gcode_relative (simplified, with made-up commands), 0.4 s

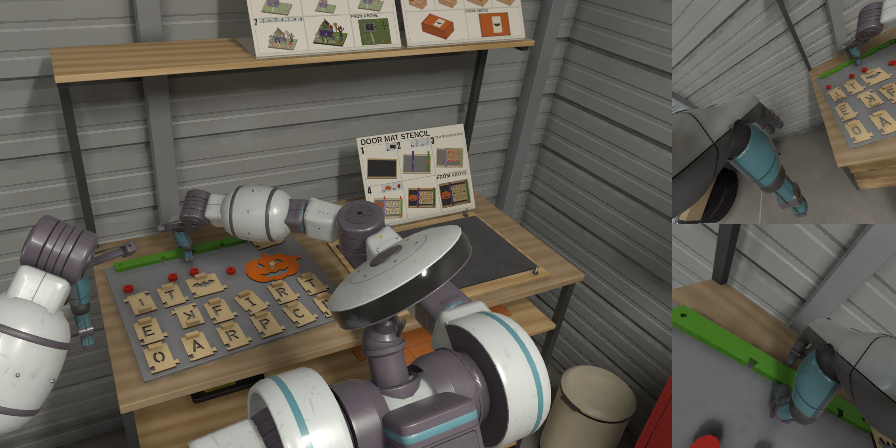R 1004 167 12, 5 0 -100, 100 3 5, 21, tips 25 29 133, 25 87 135, 8 54 93. L 455 476 303, 0 1 -100, -97 -26 0, 119, tips 21 14 152, 30 -130 154, 6 -130 154. Base. Camera -449 439 1021, 75 -40 -53, -44 -90 6

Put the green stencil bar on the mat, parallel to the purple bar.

T1 G91 G1 X0.0 Y0.1 Z-2.8
T1 M100 (thumb) -1.0 0.2 -0.3
